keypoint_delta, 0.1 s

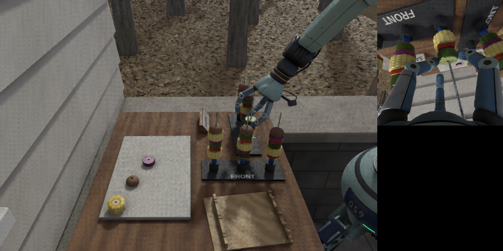R 196 525 817, -53 85 -6, -56 -40 -73, 45, tips 0 -10 147, 37 22 146, -33 19 147. Base. Camera 656, -1 57 82, 100 1 0

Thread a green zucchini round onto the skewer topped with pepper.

R501502500498498497502502503t500501500i498499500m500500500 B500500500
